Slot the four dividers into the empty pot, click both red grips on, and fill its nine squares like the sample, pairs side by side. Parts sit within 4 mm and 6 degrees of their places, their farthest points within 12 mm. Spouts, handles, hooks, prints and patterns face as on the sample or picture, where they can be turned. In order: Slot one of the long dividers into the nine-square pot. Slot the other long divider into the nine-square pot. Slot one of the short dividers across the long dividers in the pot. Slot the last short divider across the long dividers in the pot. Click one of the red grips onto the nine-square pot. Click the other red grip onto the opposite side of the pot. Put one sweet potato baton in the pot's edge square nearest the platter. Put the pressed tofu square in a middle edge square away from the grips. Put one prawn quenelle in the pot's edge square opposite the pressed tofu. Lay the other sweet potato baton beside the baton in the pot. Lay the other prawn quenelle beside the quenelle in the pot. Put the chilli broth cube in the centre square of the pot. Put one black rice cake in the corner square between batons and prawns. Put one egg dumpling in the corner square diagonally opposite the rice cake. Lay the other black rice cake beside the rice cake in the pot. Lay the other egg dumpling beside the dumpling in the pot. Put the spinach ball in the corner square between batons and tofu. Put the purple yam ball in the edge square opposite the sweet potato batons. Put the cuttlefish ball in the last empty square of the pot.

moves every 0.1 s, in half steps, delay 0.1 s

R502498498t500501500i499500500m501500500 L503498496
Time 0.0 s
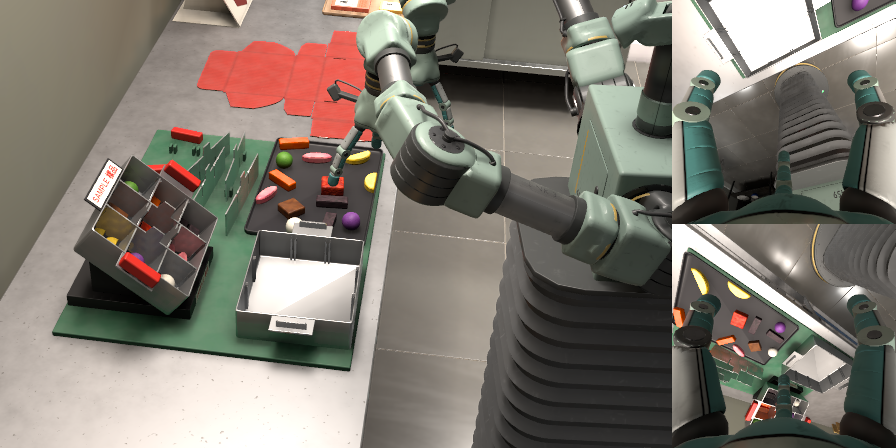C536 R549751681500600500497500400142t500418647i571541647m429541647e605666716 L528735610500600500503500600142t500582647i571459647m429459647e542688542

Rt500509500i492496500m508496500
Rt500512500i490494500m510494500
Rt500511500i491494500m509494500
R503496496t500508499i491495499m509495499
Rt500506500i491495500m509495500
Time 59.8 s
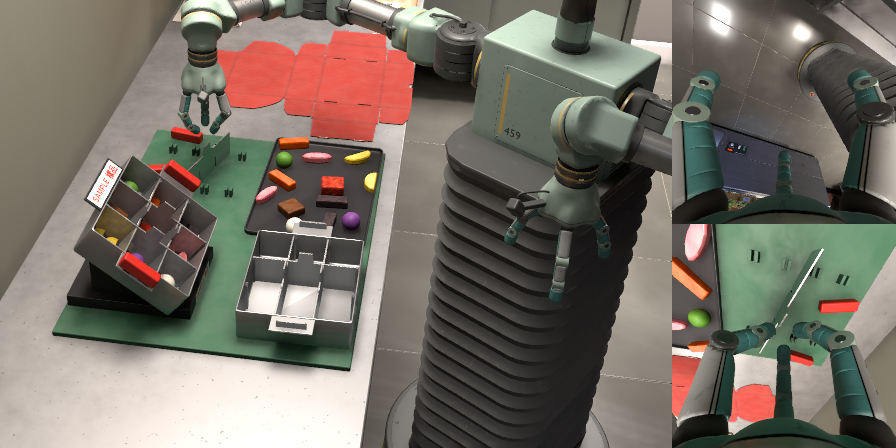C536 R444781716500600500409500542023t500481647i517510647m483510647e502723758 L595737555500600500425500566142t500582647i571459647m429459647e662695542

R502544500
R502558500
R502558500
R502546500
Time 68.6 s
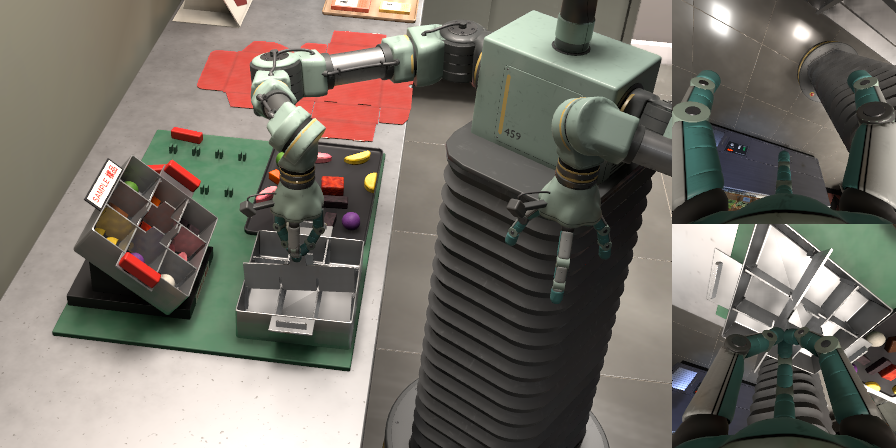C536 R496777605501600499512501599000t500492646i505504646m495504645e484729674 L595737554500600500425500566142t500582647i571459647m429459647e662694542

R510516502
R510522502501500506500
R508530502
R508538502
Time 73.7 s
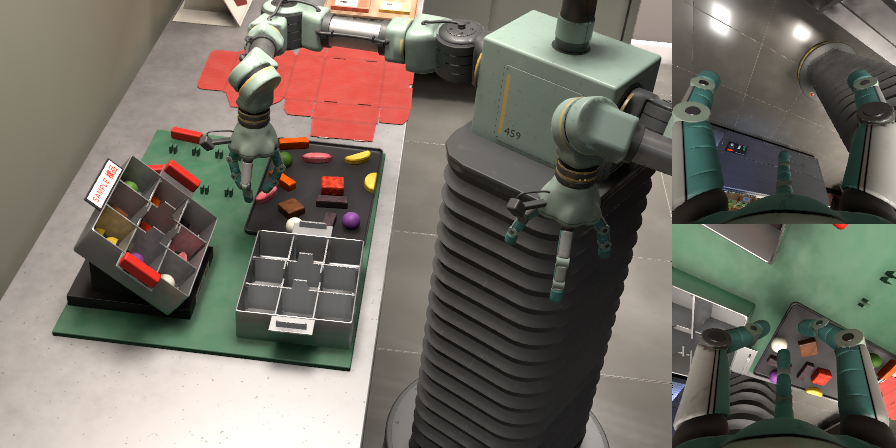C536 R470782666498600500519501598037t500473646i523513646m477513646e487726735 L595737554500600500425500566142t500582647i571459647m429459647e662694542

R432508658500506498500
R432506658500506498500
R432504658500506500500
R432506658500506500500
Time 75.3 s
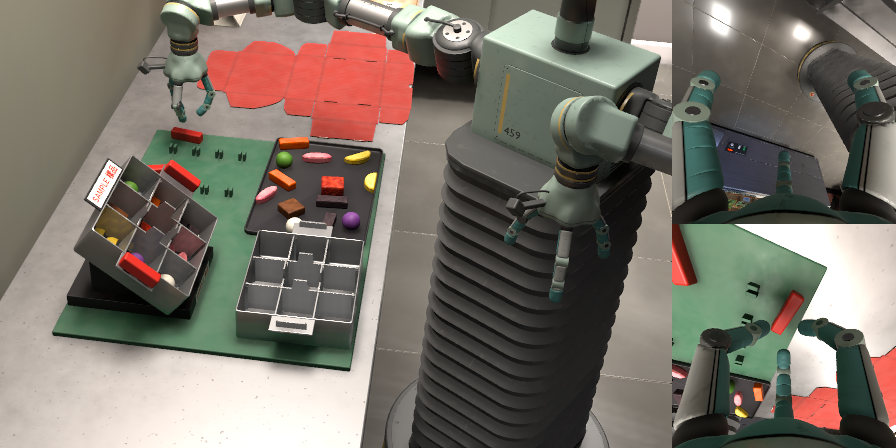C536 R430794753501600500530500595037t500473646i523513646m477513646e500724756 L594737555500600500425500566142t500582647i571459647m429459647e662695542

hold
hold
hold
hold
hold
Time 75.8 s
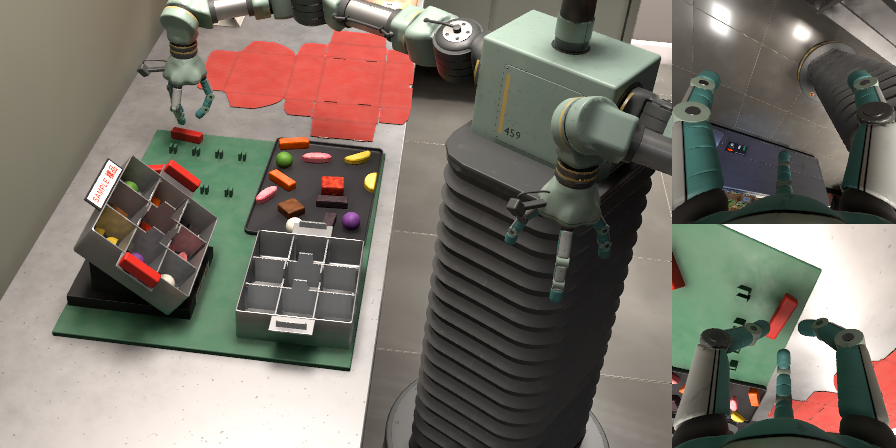C536 R430796753500600500530500595037t500473646i523513646m477513646e500724756 L595737555500600500425500566142t500582647i571459647m429459647e662695542

hold
R505496497
hold
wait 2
R504508501
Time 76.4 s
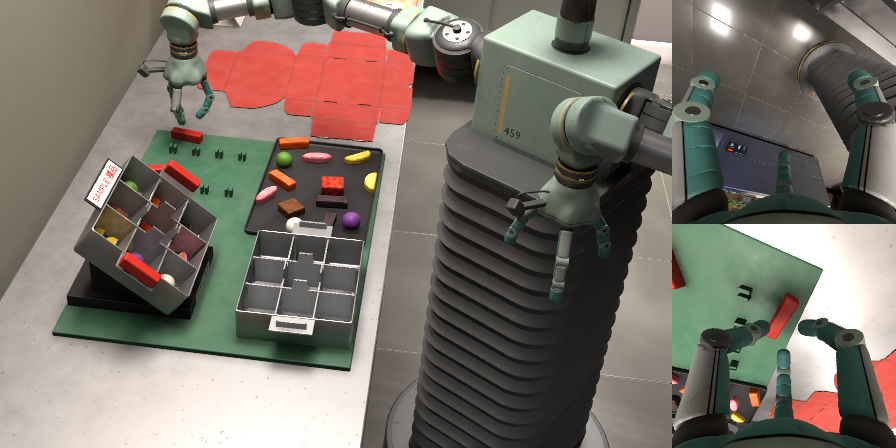C536 R430796753500600500530500595037t500473646i523513646m477513646e500724756 L595737555500600500425500566142t500582647i571459647m429459647e662695542

R504520499
R504542499500498500500
R502556498
R502554500500498502500
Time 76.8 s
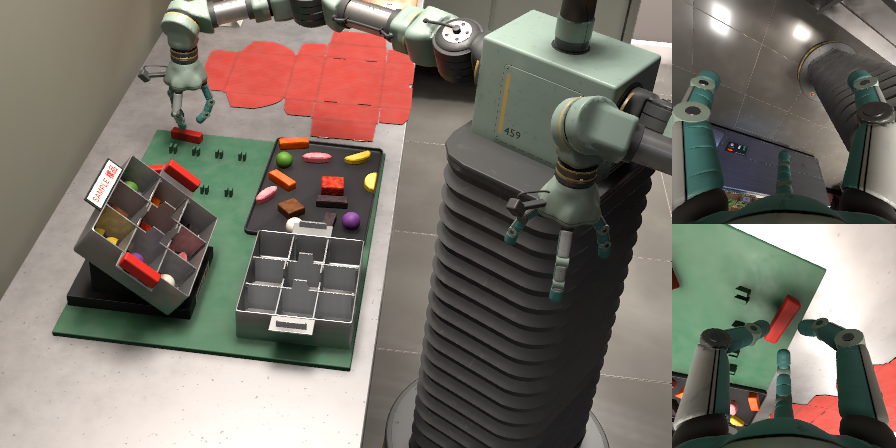C536 R430801753500600500530500595037t500473646i523513646m477513646e499726755 L595737555500600500425500566142t500582647i571459647m429459647e662695542

R502544500
R504526501
hold
hold
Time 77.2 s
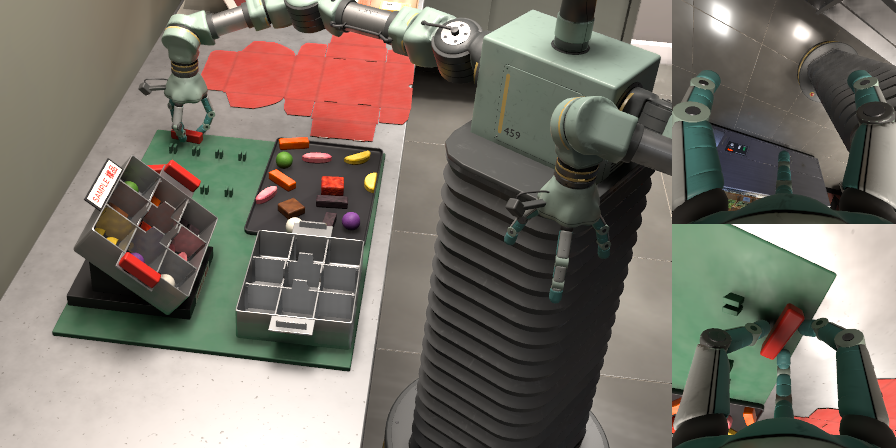C536 R430807753500600500529500596037t500473646i523513646m477513646e498727753 L594737555500600500425500566142t500582647i571459647m429459647e662695542

hold
hold
Rt500504500i497498500m503499500
Ri496498500m504498500
Rt500504500i496498500
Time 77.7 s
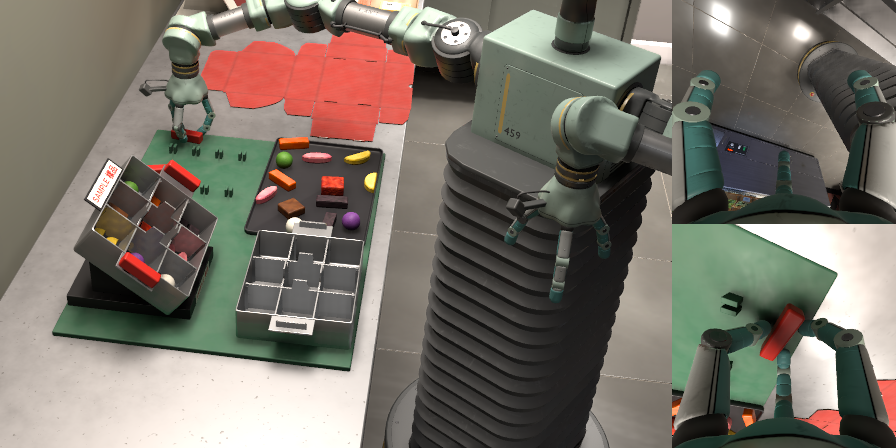C536 R430807753500600500529500596033t500476646i522512647m479512646e498727754 L595737555500600500425500566142t500582647i571459647m429459647e662695542

Ri496498500m504498500
Rt500499500i496497500m504498500
Rt500502499i497498499m502499499
Rt500507498i494496497m505496498
Rt500510496i492495495m507495496
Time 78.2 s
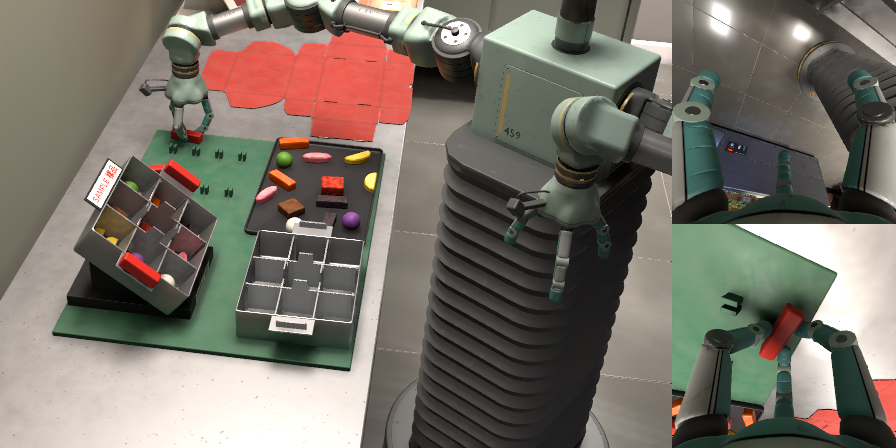C536 R430807753500600500529500596028t500476647i518511647m482511647e498727754 L595737555500600500425500566142t500582647i571459647m429459647e662695542

Ri493495496
Rt500509497i494494497m507494497
Rm506494497
hold
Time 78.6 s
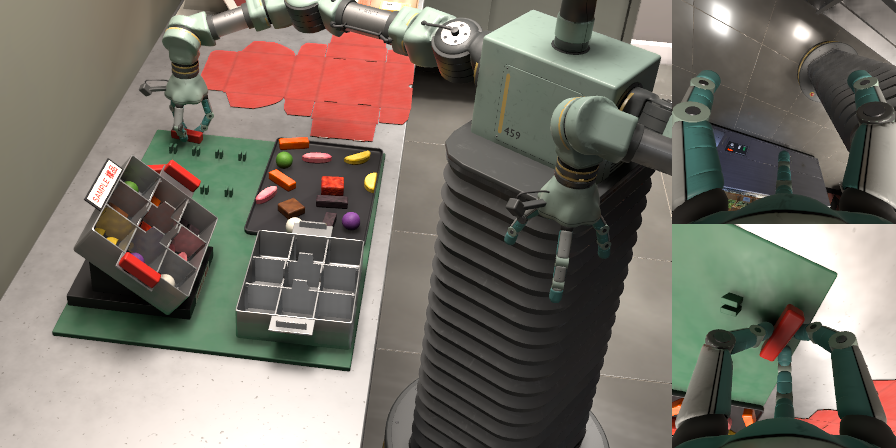C536 R430807753500600500529500596024t500478646i516511645m483511646e498727754 L595737555500600500425500566142t500582647i571459647m429459647e662695542

Rt500508497i495493497
hold
R502494500
R502484498i493495497m507495497
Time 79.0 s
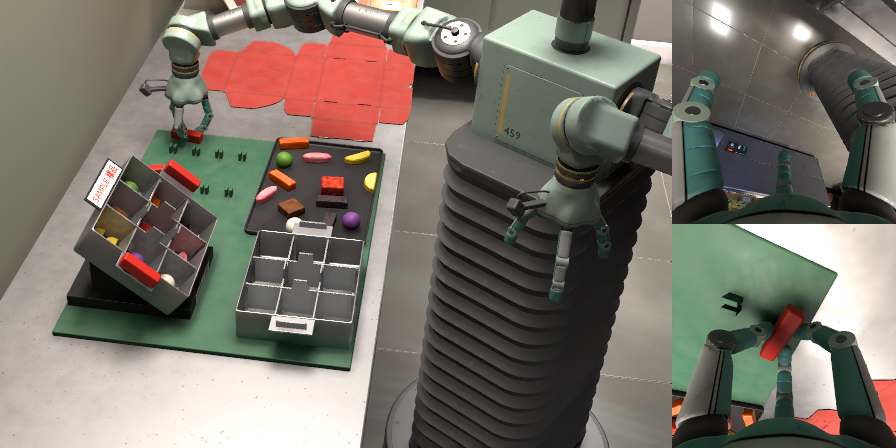C536 R430807753500600500529500596024t500478647i516510646m484511646e498727754 L595737555500600500425500566142t500582647i571459647m429459647e662695542

R505470497
R513450484
R527434469500498500500
R548432436
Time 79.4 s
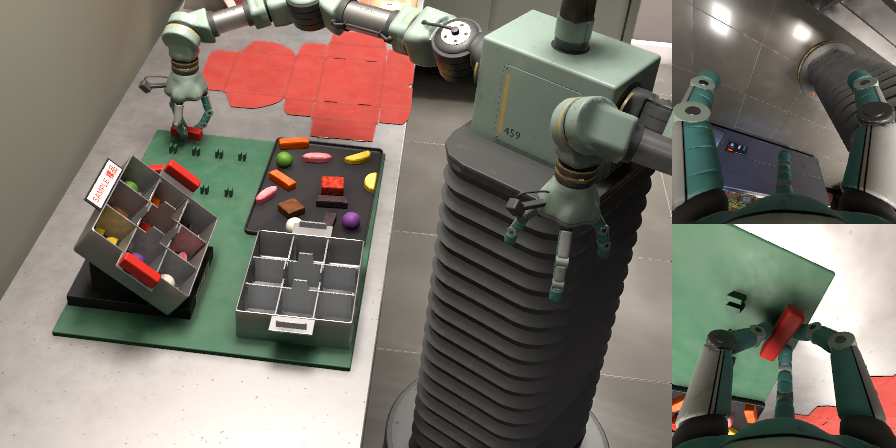C536 R431803752500600500530500596023t500478647i515511645m485511645e500725756 L594737555500600500425500566142t500582647i571459647m429459647e662695542

R568440408500496500500e538476545
R583452387500494500500e535482540
R591462376500492500500e524492530
R594466373
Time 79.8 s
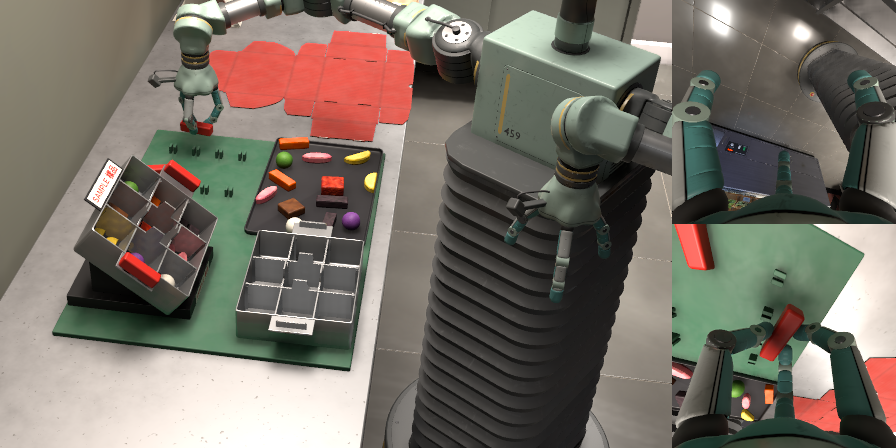C536 R440794738500600500527500596023t500478647i515511645m485511645e506721763 L595737555500600500425500566142t500582647i571459647m429459647e662695542

R594470371498494500500
R594472371498494500500
R594474371498492498500
R594474371500492498500
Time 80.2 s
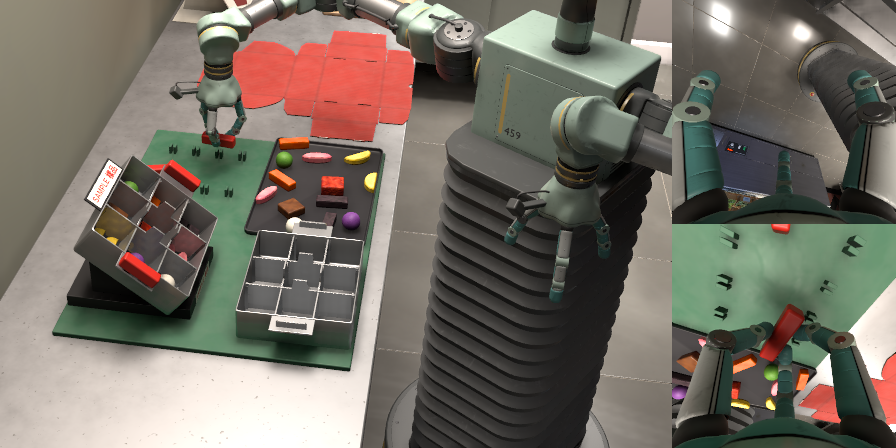C536 R455790718499600500524500597023t500478647i515511645m485511645e507720764 L595737555500600500425500566142t500582647i571459647m429459647e662695542

R596474371500492498500i495494497m504494497
R596472371500494500500
R594472371500494500500
R594472371498494500500
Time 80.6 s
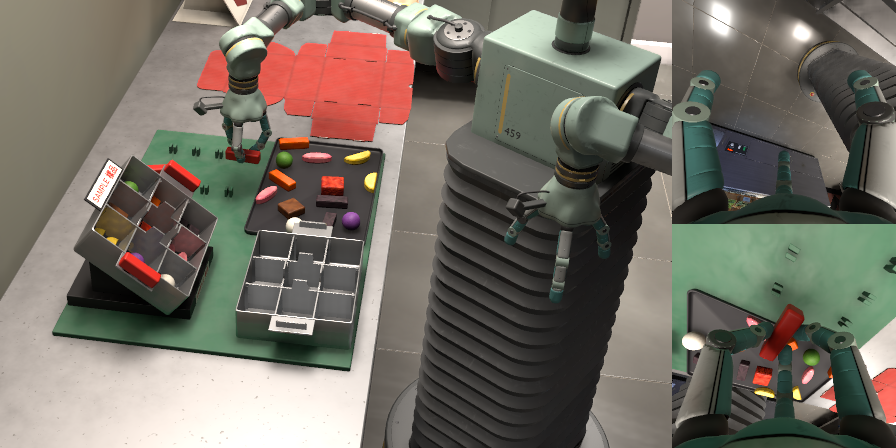C536 R469786698500600501520500598023t500478647i515511645m485510645e502722758 L595737554500600500425500566142t500582647i571459647m429459647e662695542

R594472373500492498500
R594474373500492498500e435522403
R594474371500492500500e432520386
R594478371500494500500i496493497
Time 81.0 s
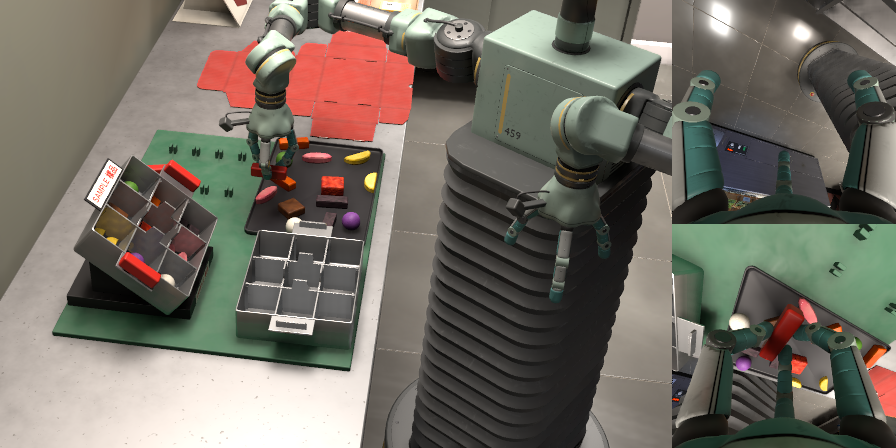C536 R484783677500600501516499599023t500478647i515511645m485510645e492726745 L595737555500600500425500566142t500582647i571459647m429459647e662694542

R594486373500494500500
R585500385500494500500
R574516401498494500500i494495497m505495497
R553526433
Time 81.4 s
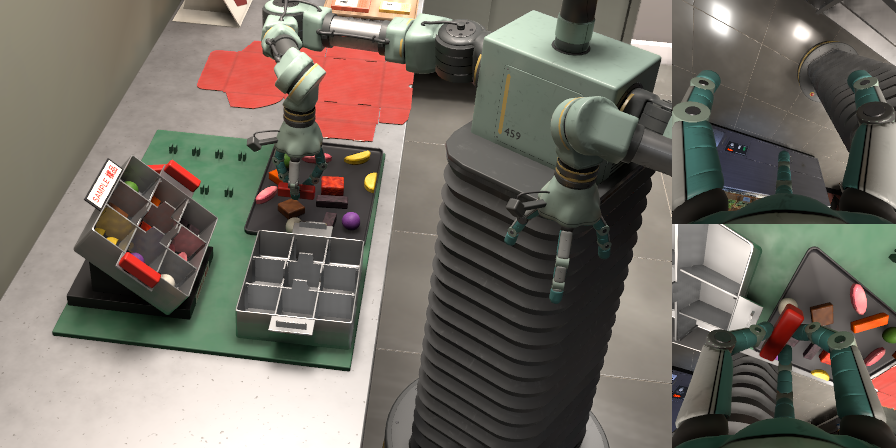C536 R497781658500600501513499599023t500478647i515510645m485510645e484729724 L595737554500600500425500566142t500582647i571459647m429459647e662694542

R532530462
R516522483
hold
hold
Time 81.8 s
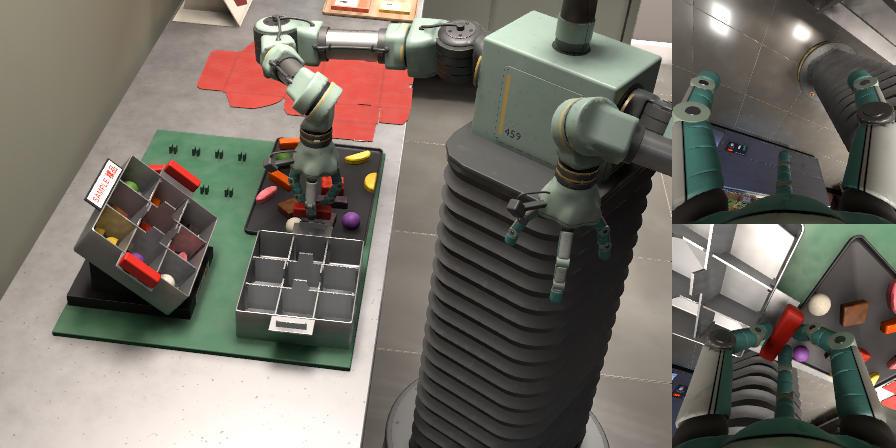C536 R503786651500600500512500599023t500478647i515511645m485510645e483732718 L595737554500600500425500566142t500582647i571459647m429459647e662694542

R502500500
hold
hold
hold
hold
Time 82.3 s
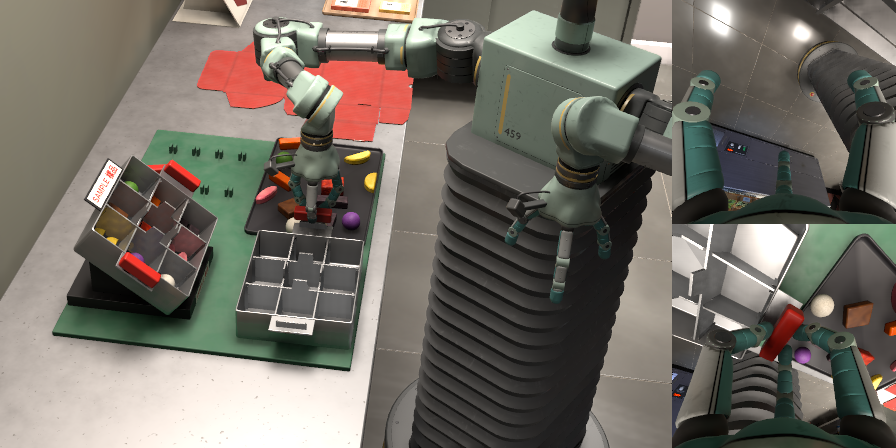C536 R503786651500600500512500599023t500478647i515511645m485510645e483732718 L595737554500600500425500566142t500582647i571459647m429459647e662695542

hold
R502498502
hold
R502498502
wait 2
R502502502
R502508502500498500500
R502514502
R502518502
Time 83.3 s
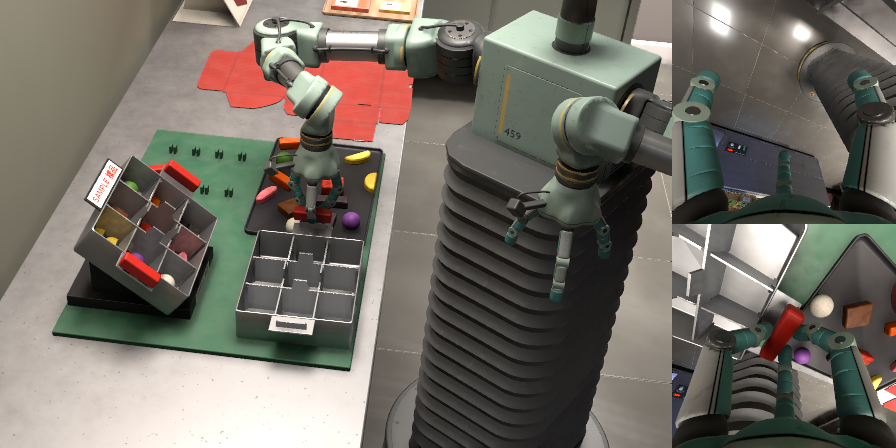C536 R502787651500600500511500599023t500478647i515511645m485510645e483733719 L595737554500600500425500566142t500582647i571459647m429459647e662695542

R502516500
R502514500
R502508500
hold
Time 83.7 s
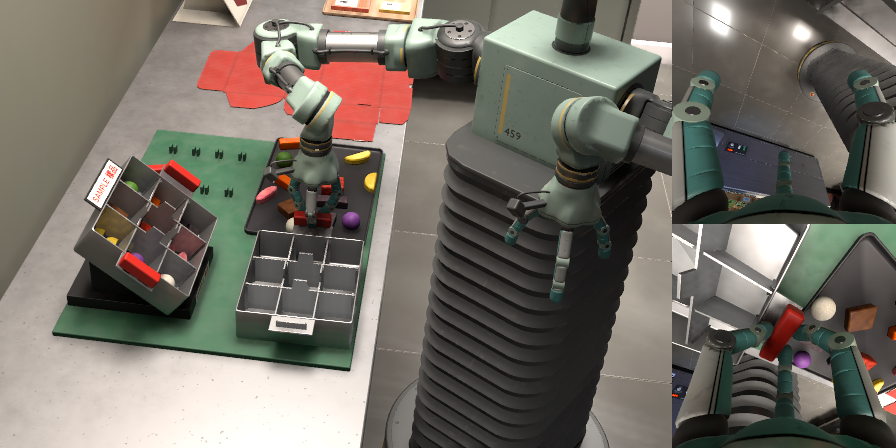C536 R502790651500600500511500599023t500478647i515511645m485510645e483734719 L595737554500600500425500566142t500582647i571459647m429459647e662695542

hold
hold
hold
R502500500t500516493i486489491m514490492
R502506500t500526486i475482481m525484481
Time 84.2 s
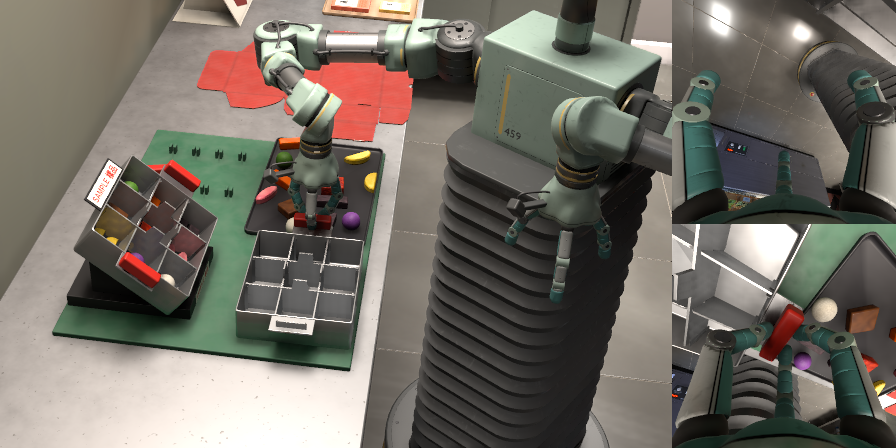C536 R502791651500600500511500599022t500478647i515511645m485510645e483734719 L595737554500600500425500566142t500582647i571459647m429459647e662695542

R502512500t500531481i470479474m530481475
R502516502t500531480i476480478m523481479
R502516502t500533480i480478481m519480483
R502520502t500531482m518478483
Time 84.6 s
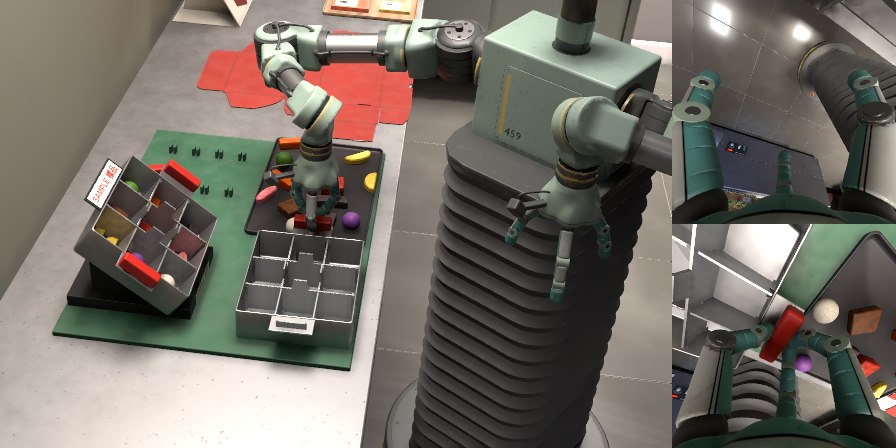C536 R503792651500600500510500599013t500480645i506511642m495511641e483735719 L595737554500600500425500566142t500582647i571459647m429459647e662694542

R502522502i477480479m517478483
R500524502m517477482
R500526502t500530483m521480480
R502528502
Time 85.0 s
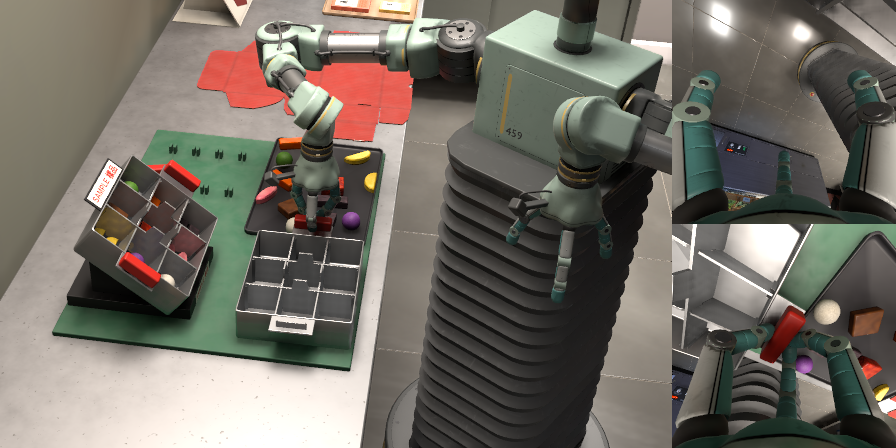C536 R503793651499600499511501599013t500481645i505511642m495511641e483735719 L595737554500600500425500566142t500582647i571459647m429459647e662695542

R501528504
R501528504
Rm521479480
R501530504
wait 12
R499506504502500498500t500515493i487489491m512489491
R499508504t500499500i499500500m501500500
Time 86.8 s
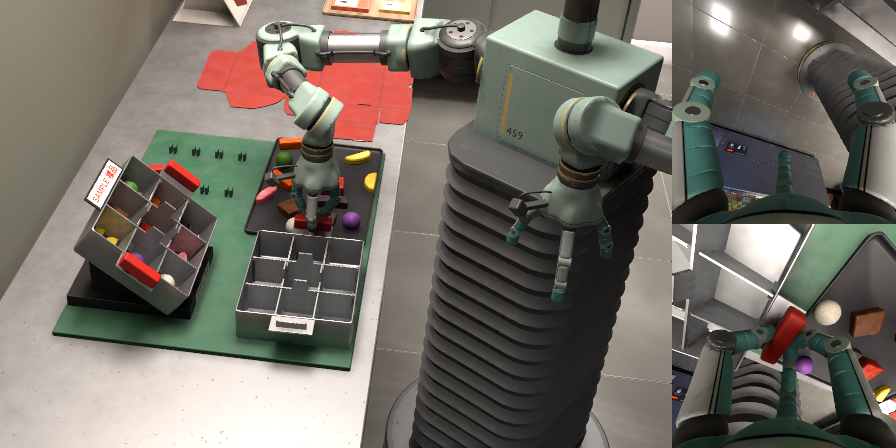C536 R503793651499600499511501599013t500481645i505512642m495512641e483736719 L595737554500600500425500566142t500582647i571459647m429459647e662695542

R501502504t500499500i501501500m499501500
R501494504502500498500t500497500i502501500m499501500
Rt500497500i503501500m498501500
R504486503t500495501i508502502m493501502
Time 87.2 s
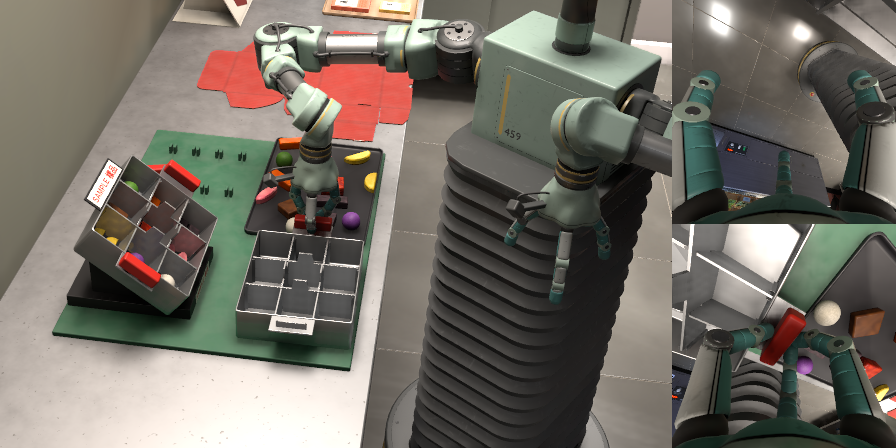C536 R502793651500600500511500599020t500477645i508514642m493514642e483735719 L594737554500600500425500566142t500582647i571459647m429459647e662695542

R504480503t500494501i511501503m489501503
R499468504500502500500t500497501i511500503m488500504
R488450510500512500500t500499501i509499502m490500503
R476438517500524500500
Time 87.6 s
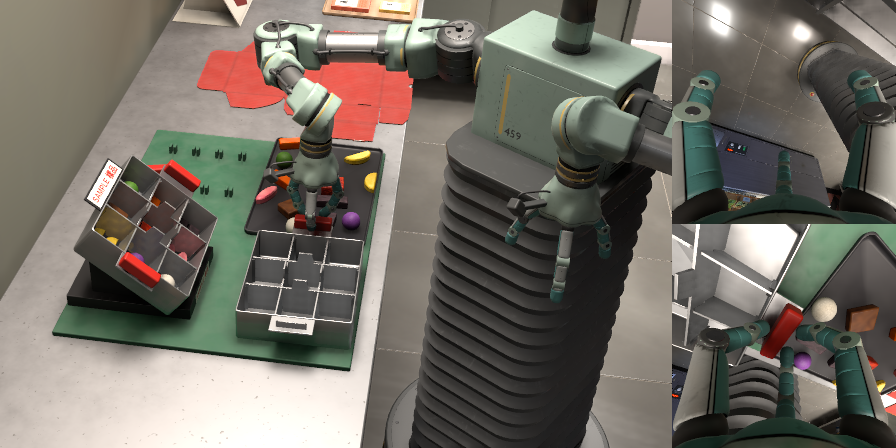C536 R502789651500600500512500599034t500473646i520514645m481514646e483733719 L595737554500600500425500566142t500582647i571459647m429459647e662694542

R456440534502546500500i504500501m496500501
R437454548502564500500
R422474559502578500500
R415490566500586500500t500499500
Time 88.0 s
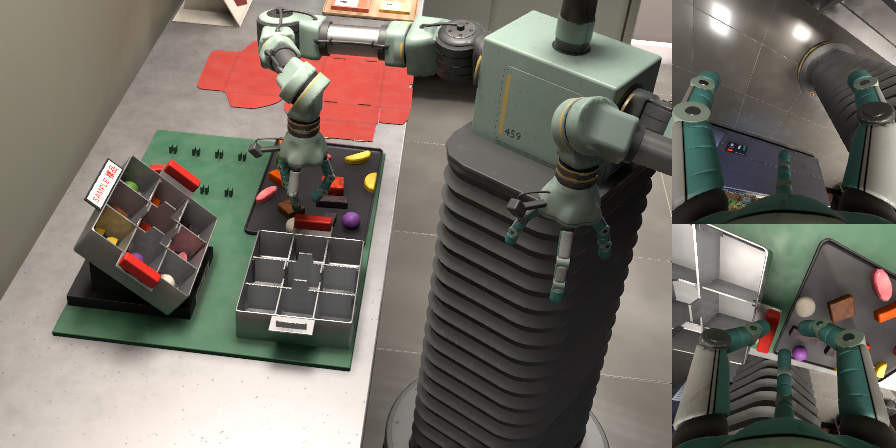C536 R493781657500600501540499592038t500473647i523514646m477514646e485729727 L595737554500600500425500566142t500582647i571459647m429459647e662694542

R412500568500588500500m499500500
R412502569500590500500
R412504569502588500500
R412504568502590502500
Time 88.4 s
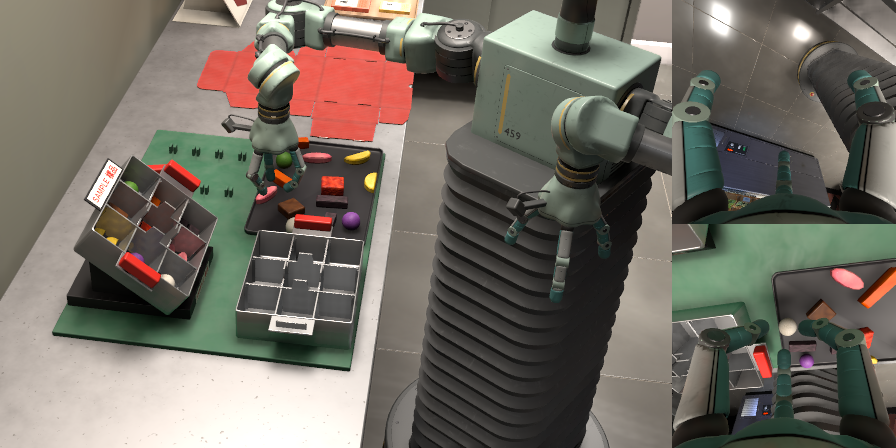C536 R479782668501600500578499563039t500472647i523514646m476514646e489728737 L595737555500600500425500566142t500582647i571459647m429459647e662695542

R412504568502588502500
R412502568502590502500
R412502568502590500500
R412504569502590500500
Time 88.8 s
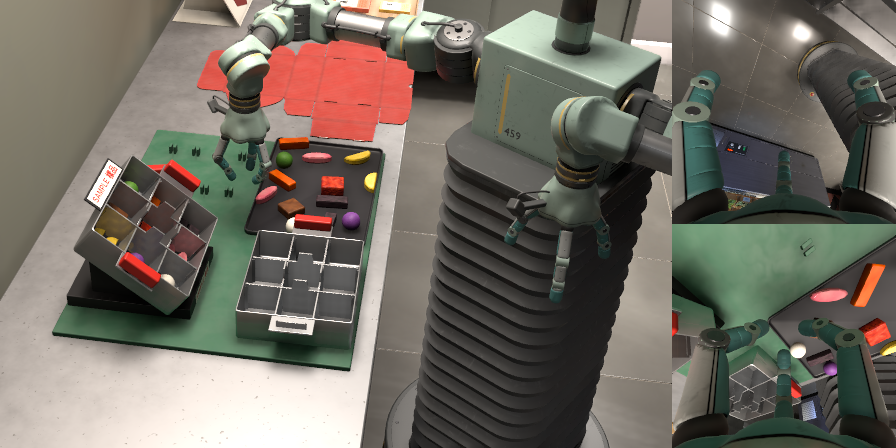C536 R465783678501600501598499519039t500472647i523514646m476514646e491727743 L595737554500600500425500566142t500582647i571459647m429459647e662695542

R412504568502588502500
R412504568502588502500
R412504568502588502500
R412502568502590502500
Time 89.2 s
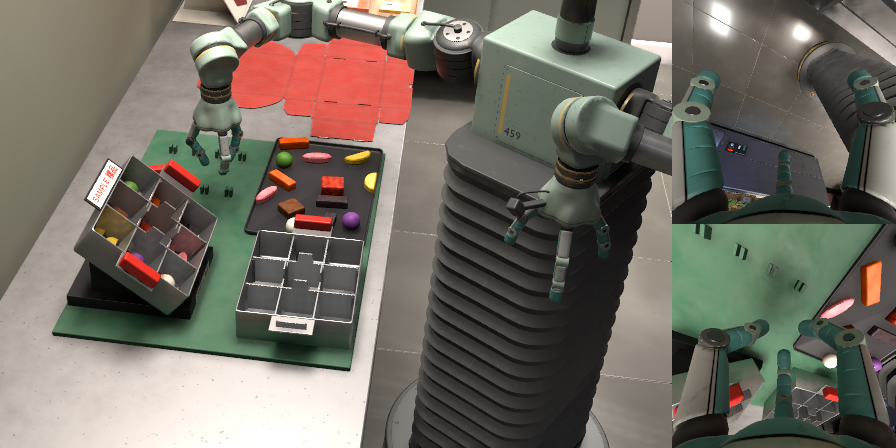C536 R451784688501600501596499471039t500472647i523514646m476514646e492727744 L595737555500600500425500566142t500582647i571459647m429459647e662695542

R412502568502590502500
R412502568502590502500
R414504568502588502500
R414506568502588502500
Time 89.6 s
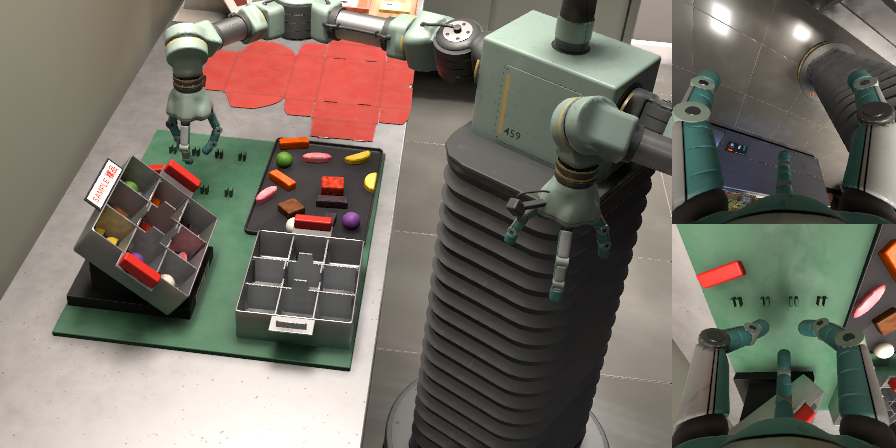C536 R436784699501600501571500429039t500472647i523514646m476514646e491728742 L595737555500600500425500566142t500582647i571459647m429459647e662695542

R415510566502588502500
R417516564502586502500
R429528555502574502500
R444540545502560502500
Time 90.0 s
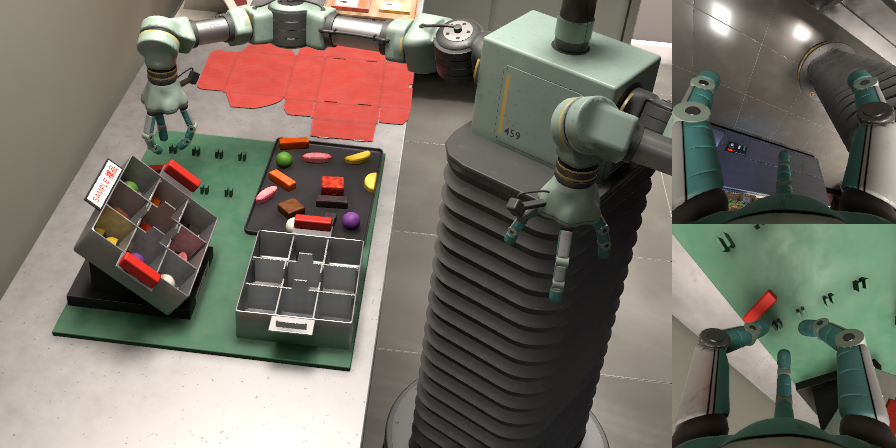C536 R424787708501600501536500407039t500472647i523514646m476514646e489730737 L595737555500600500425500566142t500582647i571459647m429459647e662695542

R465542531502540500500
R482538519
R494524509502510500500
R501512504
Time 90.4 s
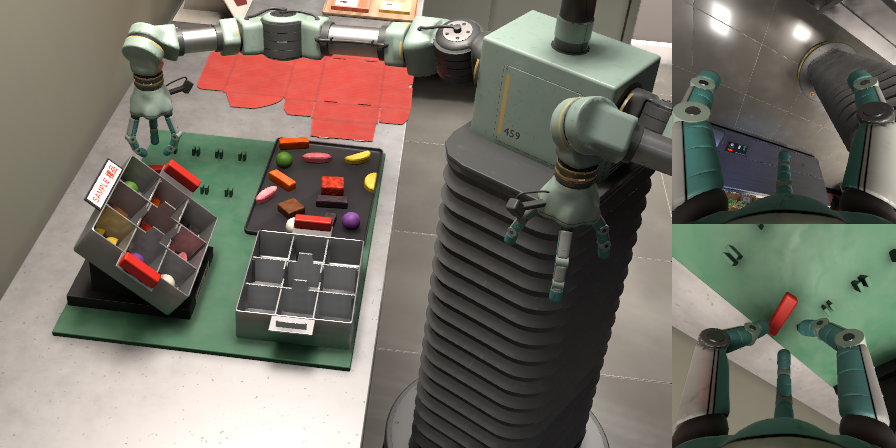C536 R417794713502600502515501401039t500472647i523514646m476514646e485733728 L594737554500600500425500566142t500582647i571459647m429459647e662695542

hold
hold
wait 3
R504496499
hold
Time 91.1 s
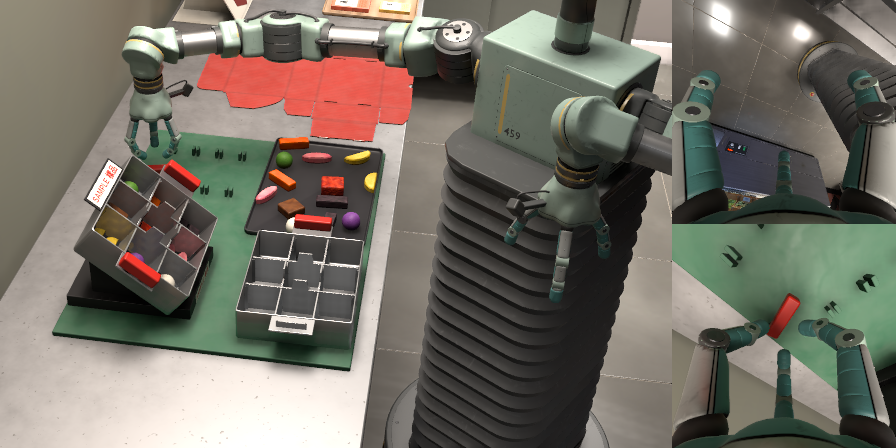C536 R417795713501600502514502401039t500472647i523514646m476514646e486733728 L595737554500600500425500566142t500582647i571459647m429459647e662695542

hold
R506508499498502502500t500502499i498498499m503498499
R507522497497504504500t500506499i494496498m507496498
R507546497497504504500t500502500i498499500m502499500
R506560499497504504500t500504499i495497499m505497499
R504560499t500497501i503502502m497502502
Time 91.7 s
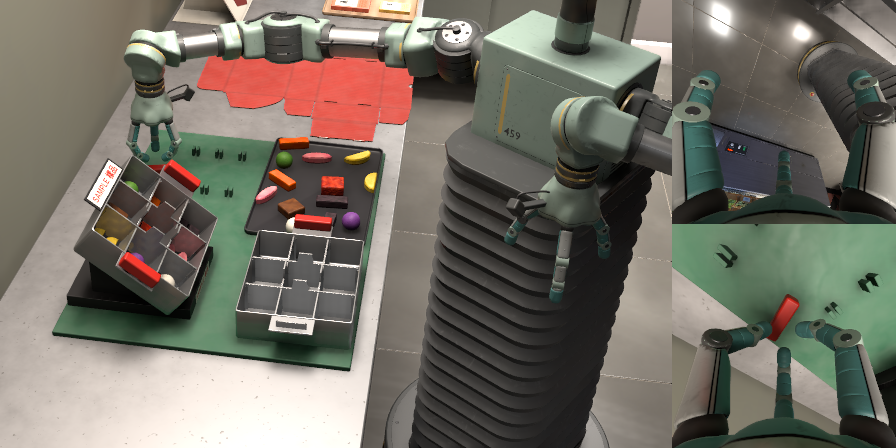C536 R418799712500600501513501401031t500476646i520512645m480511646e486736729 L595737555500600500425500566142t500582647i571459647m429459647e662695542

R504548501i503502501m497502501
R504528499t500497501
Rm498501500
hold
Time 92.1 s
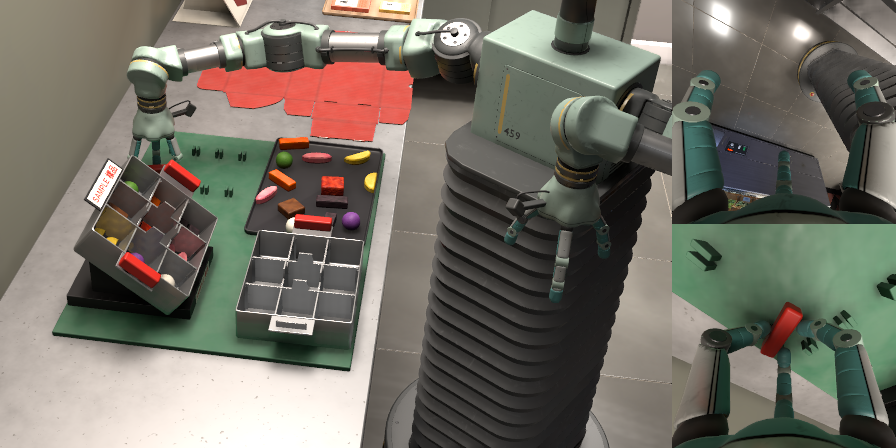C536 R418807712500600500512500401036t500474647i522513646m478513647e487739729 L594737554500600500425500566142t500582647i571459647m429459647e662695542

R504498501
hold
hold
Rt500504500i497498500m503498500
Rt500505500i496498500m504497500
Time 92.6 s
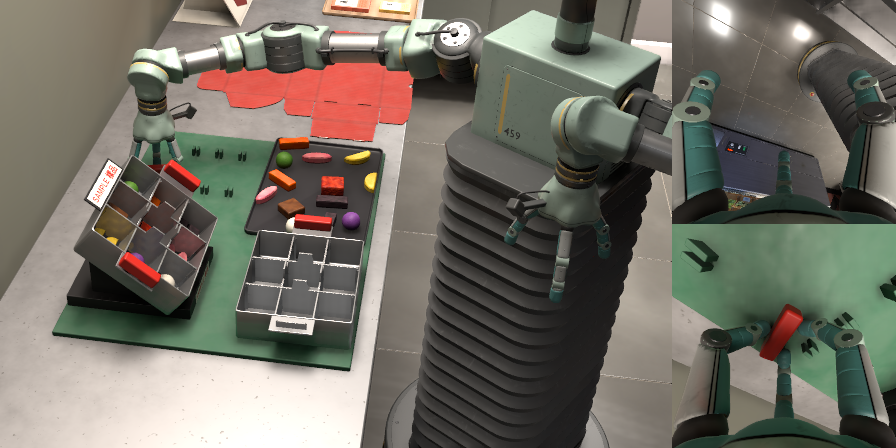C536 R418807712500600500512500401035t500474647i522513646m478513647e487739728 L595737555500600500425500566142t500582647i571459647m429459647e662695542

Rt500505500i496498500
Rt500501500i496498500m504497500
Rt500502499i498499499m502499499
Rt500506497i495496497m506496497
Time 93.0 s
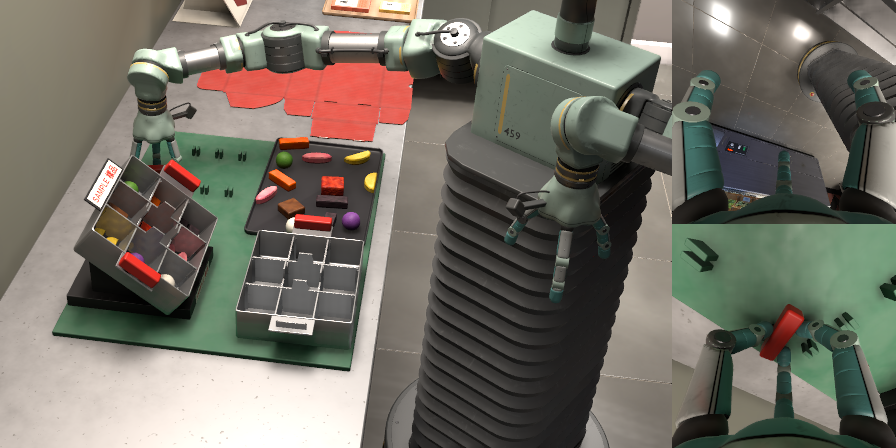C536 R418807712500600500512500401029t500477647i519512647m481511647e487739728 L595737554500600500425500566142t500582647i571459647m429459647e662695542

Rt500509496i492494495m509494495
Ri492494496
hold
hold
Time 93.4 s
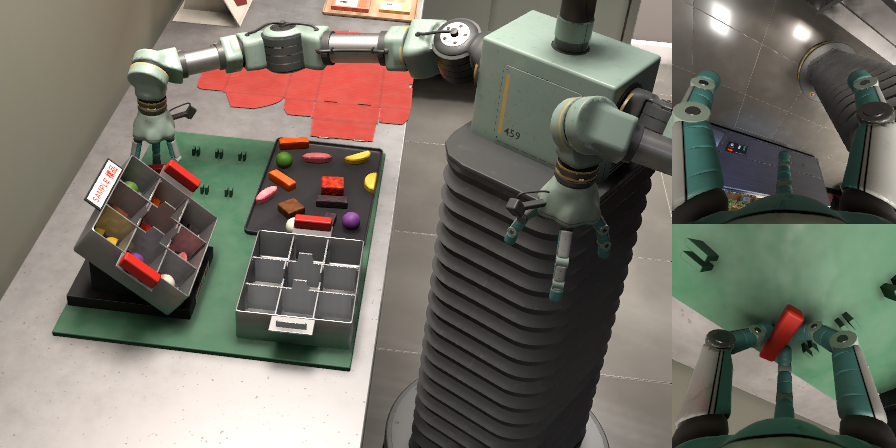C536 R418807712500600500512500401025t500478646i517511645m484511645e487739728 L594737555500600500425500566142t500582647i571459647m429459647e662695542

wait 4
R504494501
R504484501
R504468501
R504440499
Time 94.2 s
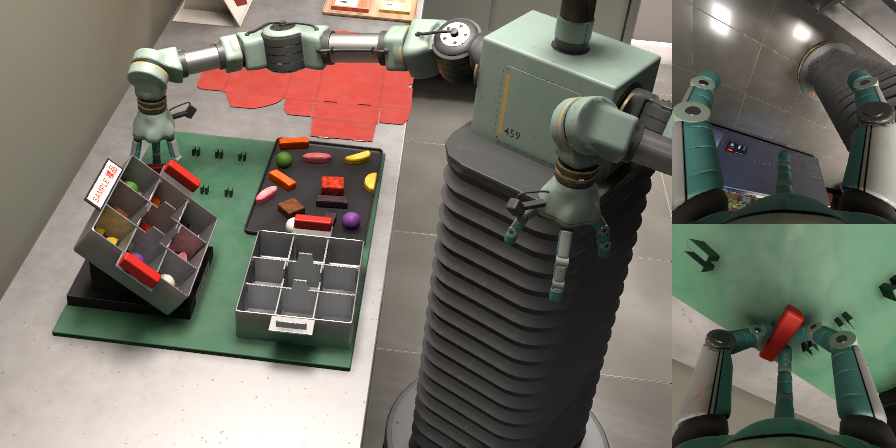C536 R418806712500600500512500401024t500478646i516511645m484511645e487739729 L594737555500600500425500566142t500582647i571459647m429459647e662695542

R507414497
R522394482
R540386465500502500500
R568400439500504500500
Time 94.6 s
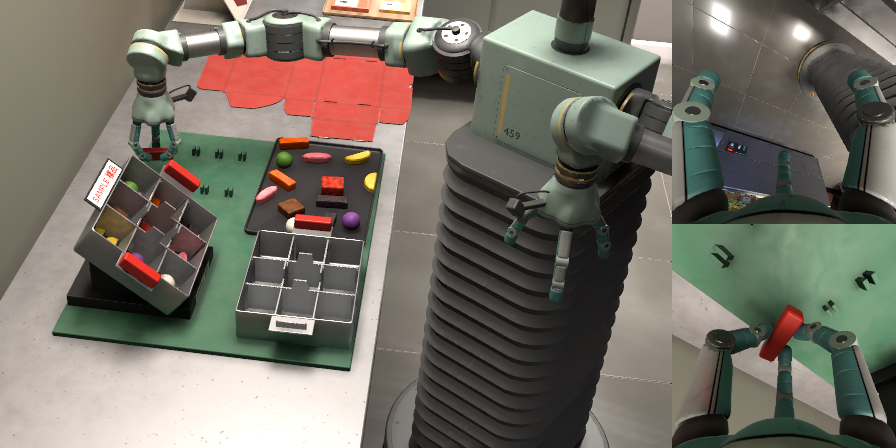C536 R420792710499600500512500401024t500478646i516511645m484511645e487733733 L594737554500600500425500566142t500582647i571459647m429459647e662695542

R589418414500506500500
R607442400500506500500
R615458389498506500500
R620470386498506498500
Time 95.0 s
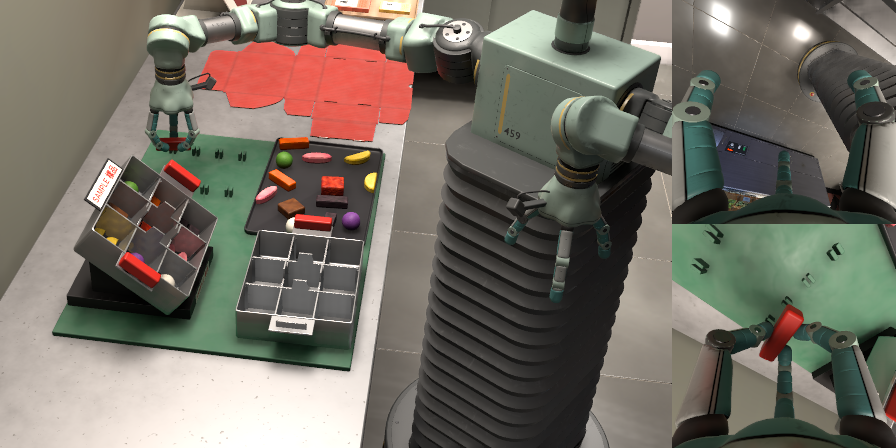C536 R432782698499600500509500400024t500478646i516511645m484511645e489729739 L595737555500600500425500566142t500582647i571459647m429459647e662695542

R620476384498508498500
R619480382
R615480379500506498500
R610480376500506498500e474512437
